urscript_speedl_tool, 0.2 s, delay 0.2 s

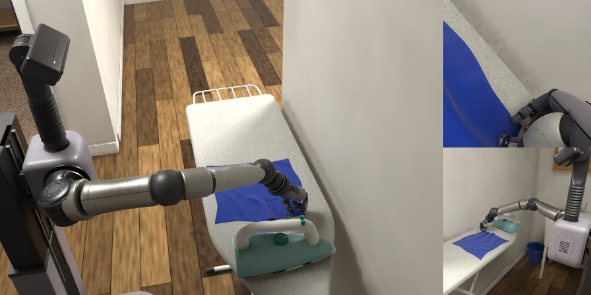R 162 1000 1019, 1 100 1, 99 -1 10, 8, tips 13 29 104, 12 63 105, 5 37 63, -8 34 56. Camera 1892, -4 59 80, 100 6 0

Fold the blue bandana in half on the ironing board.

speedl(in_tool([0.000, 0.000, 0.000, 0.00, 0.00, 0.00]), a=5)
rq_move(242)
set_thumb([0.000, 0.006, -0.001])
set_index([0.000, 0.000, 0.000])
set_middle([0.000, 0.000, 0.000])
set_ring([0.000, 0.000, 0.000])
